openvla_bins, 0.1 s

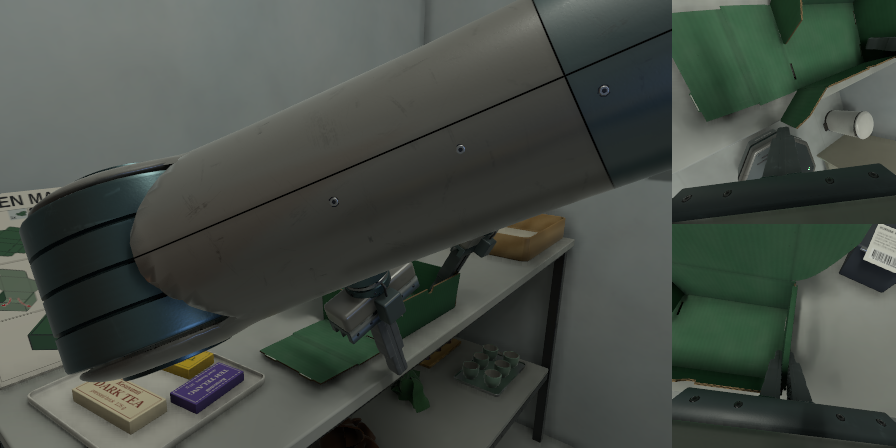R 220 136 985, -35 80 49, 67 -16 73, 9. L 92 212 700, 30 81 51, 74 -53 41, 0. Base. Camera 1161, 1 -97 -24

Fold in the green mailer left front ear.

128 128 128 128 128 128 10 122 127 132 129 126 129 0 128 128 128
